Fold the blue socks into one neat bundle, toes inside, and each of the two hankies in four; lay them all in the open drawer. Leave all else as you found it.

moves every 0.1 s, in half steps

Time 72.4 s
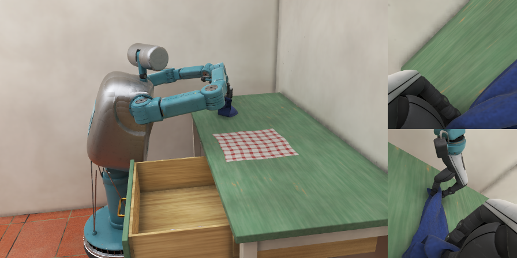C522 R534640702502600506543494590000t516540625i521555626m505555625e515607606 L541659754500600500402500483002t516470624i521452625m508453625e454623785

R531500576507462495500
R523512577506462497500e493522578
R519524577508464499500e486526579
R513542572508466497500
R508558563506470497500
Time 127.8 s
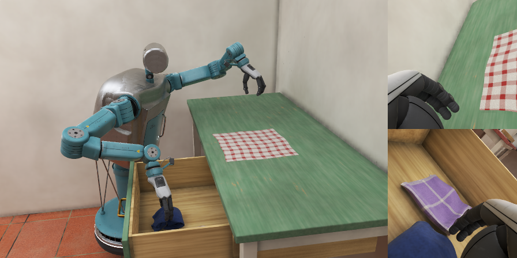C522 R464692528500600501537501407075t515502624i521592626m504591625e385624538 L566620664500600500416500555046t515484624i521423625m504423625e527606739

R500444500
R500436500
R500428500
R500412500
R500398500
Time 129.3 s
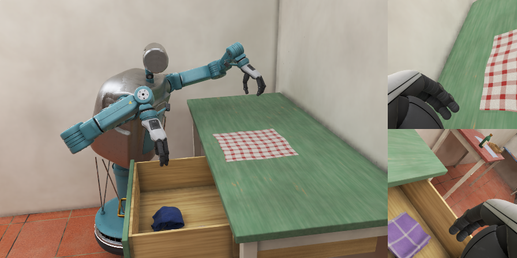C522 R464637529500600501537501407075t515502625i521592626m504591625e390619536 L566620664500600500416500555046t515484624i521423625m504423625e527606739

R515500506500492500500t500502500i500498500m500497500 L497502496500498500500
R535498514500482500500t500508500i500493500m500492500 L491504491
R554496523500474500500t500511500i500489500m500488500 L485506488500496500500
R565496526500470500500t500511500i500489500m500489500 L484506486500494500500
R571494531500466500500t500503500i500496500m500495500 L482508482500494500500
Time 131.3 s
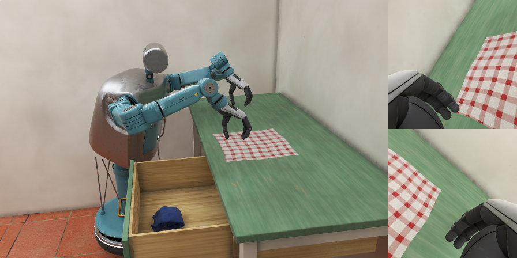C522 R533631557499600500600501499045t515516625i521577625m504577625e445604539 L548627648500600500407500537046t515484624i521423625m504423625e529606724

R573494531500464498500 L480508483500494500500
R569494528500466498500 L482508484500496500500
R557496525500472498500 L486506486500496500500
R542498519500478498500 L489504489500496500500e499494492
R523498509 L495502493
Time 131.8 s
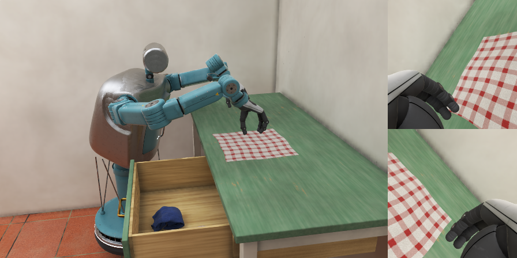C522 R552630565500600500595500530045t515516625i521577625m504577625e462604550 L544630643500600500405500533046t515484624i521423625m504423625e529605720

hold
R500500500498500500500
hold
R500502500500500500500 L500502500
R506510503500504500500 L504512497500492500500
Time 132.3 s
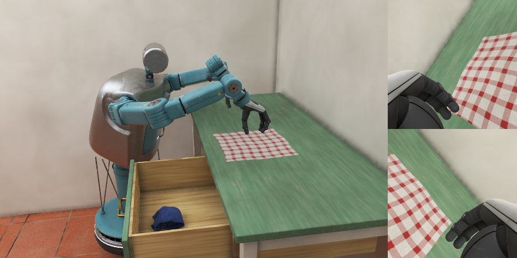C522 R553630566500600500595500531045t515516625i521577625m504577625e463604551 L543630643500600500405500532046t515484624i521423625m504423625e529605719

R511522509500506500500 L513524492500484500500
R516538516500510500500 L520538484500476500500e499504474
R522548521500514500500 L525548479500468500500e498496469
R523554523500514500500 L529552477500464500500e496502463
R523558523500514500500 L531556480500464500500e497514457
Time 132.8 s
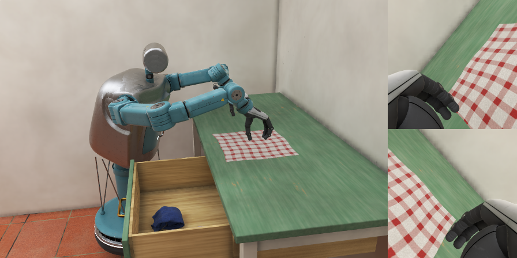C522 R557640570500600500598500522045t515516625i521577625m504577625e465607552 L549640639500600500400500509046t515484624i521423625m504423625e528606712

R522552521500512500500 L524554481498470500500e498522464
R516550516500510500500 L520548484498476500500e498512469
R513544512500508500500 L516544488500482500500e496504479
R507542509500506500500 L509542493500486500500e498508486
R505540505 L504542497e499512490
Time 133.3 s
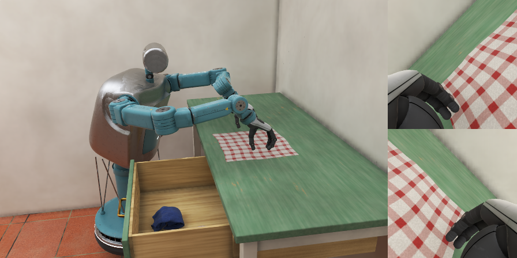C522 R561653574500600500599501513045t515516625i521577625m504577625e468612554 L554653635499600500401499488046t515484624i521423625m504423625e527609705

R502538502 L502538498e502518498
R500524500 L500524500e502512500
hold
hold
hold
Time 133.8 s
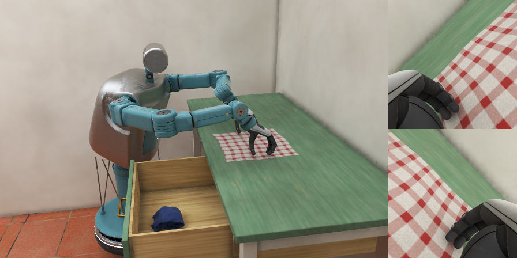C522 R562658574500600500599500513045t515516625i521577625m504577625e468615553 L554658635499600500401499487046t515484624i521423625m504423625e528612705

R500502500
R500506500 L500504500
R500508500 L500508500500500498500
R500510500 L500510500
R500512500 L500510500
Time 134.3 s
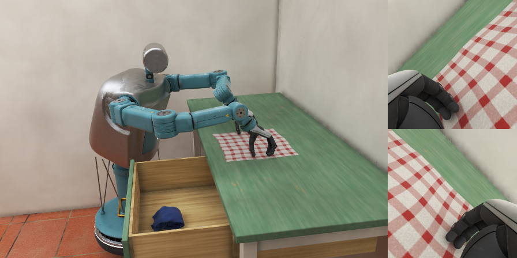C522 R562659574500600500599500513045t515516625i521577625m504577625e468615553 L554659635500600500401500487046t515484624i521423625m504423625e528612705

R500512500 L500512500
R500514500t500503500i500497500m500497500 L500514500t500497500i500503500m500503500
R500516500t500505500i500495500m500495500 Lt500495500i500505500m500505500
Ri500495500
Ri500495500m500495500 L502512500i500505500m500504500
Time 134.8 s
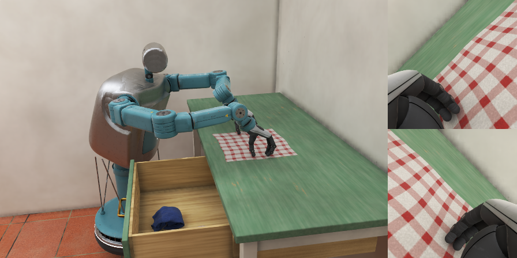C522 R561659574500600500599500513041t514517625i521573625m504573625e468616553 L554659635501600499401501487041t515482624i521426625m504426625e528613705

Rt501505500i500495500m500495500 Lt501495500i500505500m500504500
R500514498t501505500i500495500 Li500505500m500504500
R500514498t501506500i500494500m500495500 Li500505500m500504500
Rt501506500i500494500m500495500 Lt501495500i500505500m500504500
Rt501506500i500494500m500495500 Li500505500m500504500
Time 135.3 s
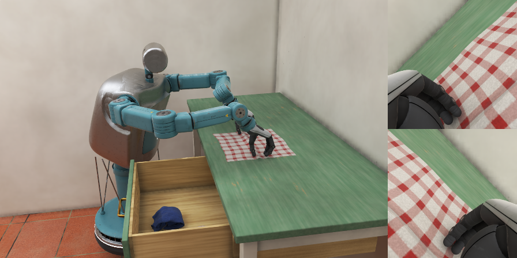C522 R561659574500600500599500513031t515520625i521567626m504566625e468616553 L554659635501600499401500487033t515480624i521432625m504432625e528613705

Rt500507500i500494500m500495500 Lt500495500i500505500m500504500
Rt500507499i500494499m500495500 L502510500t500495500i500505500m500504500
R502514498t500507499i500493499m500495500 Lt500494500i500505500m500504500
Rt501503499i500494499m500495500 L502512500t500494500i500506500m500504500
Ri500495500m500495500 Lt500494500i500506500m500504500
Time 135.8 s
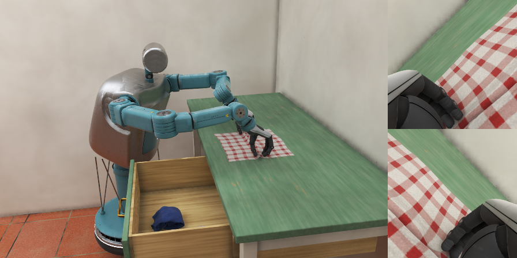C522 R561659574500600500599500513018t515525624i521559625m504559625e468616553 L554659635501600499401501487022t515475625i521438626m504438625e528613705

Ri500495500m500496500 Lt500494500i500506500m500504500
Ri500495500m500496500 Lt500494500i500507500m500505500
R498514498i500494500m500496500 Lt500494500i500506500m500505500
Rt500499501i500495500m500496501 Lt500494499i500507499m500505500
R498516498i500494499m500496500 Lt500494500i500503499m500505500
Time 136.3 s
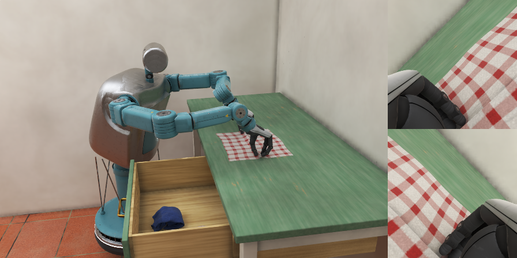C522 R562659574501600500599499513012t515526624i521554626m504553625e468616553 L554659635501600499401501487009t515469625i521446626m504444625e528613705

Ri500494498m500495500 L500512500t500493499i500501499m500505500
Rt500504500i500498499m499500500 Lt500499500m500505500
Rt500508499i500497499m500499499 Lm500506500
Rt501510498i500496499m500499499 Lt500497499m500503500
Lt501492498i499502499m500500499
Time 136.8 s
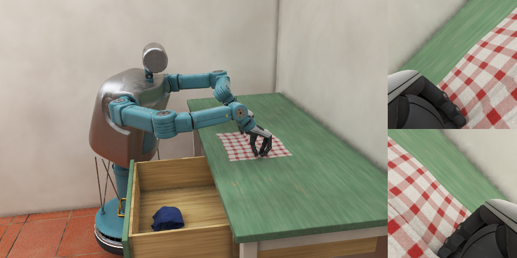C522 R561659574500600500599500513002t515530624i521547624m504549624e468616553 L554659635501600499401501487004t515468625i521448625m504451626e528613705

R502514498t501508499m500498500 Lt501487497i499505499m500501499
Rt500508499i499496499m500498500 Lm500501499
Ri499496498
Rt500508498i499495498m500497499
Rt501509498 Lt501489497i500505498m500503499
hold
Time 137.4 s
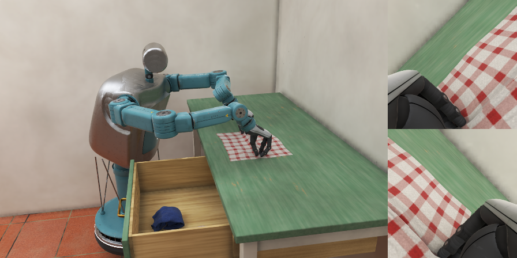C522 R561659574500600500599500513000t515532624i521547624m504547625e468616553 L554659635501600499401501487001t515466625i521449625m504450625e528613705

hold
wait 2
R502492500500502500500 L506492503
R503468504 L511468507502504502500
R505438509500506498500 L519438510500506500500t500490497
R503418512500508498500m500498500 L520418515500508500500
